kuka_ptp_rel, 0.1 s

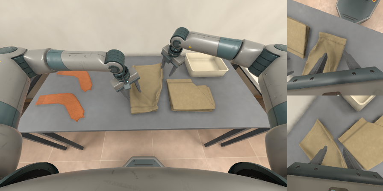R joints 82 33 -88 95 -109 79 -67, 702 -155 954, 25 4 -97, -74 -64 -22, 68. L joints 81 33 -92 122 73 -77 -59, 516 59 943, 12 -19 -97, -50 84 -23, 68. Torso joints 758. Base. Head 0 54. Camera 129 0 1472, 58 0 -82, 0 -100 0

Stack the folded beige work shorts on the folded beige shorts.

R: PTP_REL {A1 -0.60, A2 0.18, A3 0.33, A4 1.37, A5 0.42, A6 0.35, A7 3.13}
R: GRIP(70.7)
L: PTP_REL {A1 -0.54, A2 -0.09, A3 0.21, A4 0.04, A5 -0.30, A6 -0.57, A7 4.07}
L: GRIP(69.5)
